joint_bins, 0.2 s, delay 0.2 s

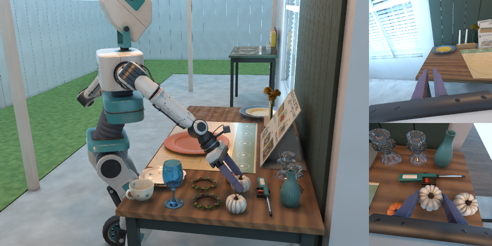R joints 27 105 -71 90 -111 14 49, 375 -724 46, 53 -34 -78, -53 -85 1, 67. L joints -42 18 66 122 -73 60 -57, 326 482 180, 94 -22 -27, -23 -97 0, 16. Torso joints 331. Base. Camera -148 -1844 679, 26 92 -31, 96 -28 -3

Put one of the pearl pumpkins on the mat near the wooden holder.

129 123 144 139 132 141 110 121 128 128 128 128 128 128 128 31 128 128 128 128
